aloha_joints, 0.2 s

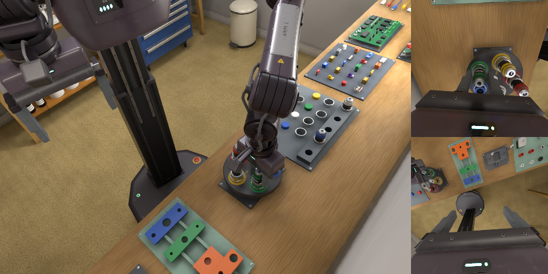R joints -29 136 50 123 -75 38 159, 394 -206 1258, 0 0 -100, 0 -100 0, 110. L joints 73 21 -95 71 -75 -12 56, 521 99 938, 0 1 -100, -99 -11 0, 37. Torso joints 884. Base. Camera 813 -184 1581, -58 29 -76, 55 83 -10
[1.280, 0.365, -1.655, 1.245, -1.304, -0.205, 0.973, 0.34, -0.502, 2.365, 0.876, 2.155, -1.302, 0.656, 2.779, 1.00, 0.884, 0.000, 0.000, 0.000]

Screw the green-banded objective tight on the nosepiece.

[1.280, 0.360, -1.650, 1.235, -1.311, -0.203, 1.431, 0.34, -0.502, 2.365, 0.876, 2.155, -1.302, 0.656, 2.779, 1.00, 0.883, 0.000, 0.000, 0.000]
